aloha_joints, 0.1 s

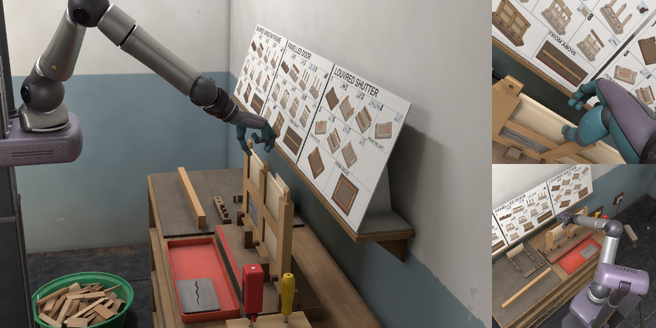R joints 56 44 35 94 35 5 -70, 631 -235 1121, 23 -1 -97, 97 -4 23, 36, tips 15 21 124, 23 72 125, 6 73 125, -10 40 66, -21 40 59. Torso joints 840. Camera 156 -1708 1653, 27 90 -35, 96 -28 3
[0.971, 0.760, 0.618, 1.636, 0.617, 0.093, -1.214, 0.37, 0.015, 0.021, 0.124, 0.023, 0.072, 0.125, 0.006, 0.073, 0.125, -0.010, 0.040, 0.066, -0.021, 0.040, 0.059, 0.840]

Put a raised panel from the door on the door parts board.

[0.968, 0.774, 0.661, 1.672, 0.619, 0.022, -1.215, 0.37, 0.015, 0.021, 0.124, 0.023, 0.072, 0.125, 0.006, 0.073, 0.125, -0.010, 0.039, 0.066, -0.021, 0.040, 0.059, 0.840]
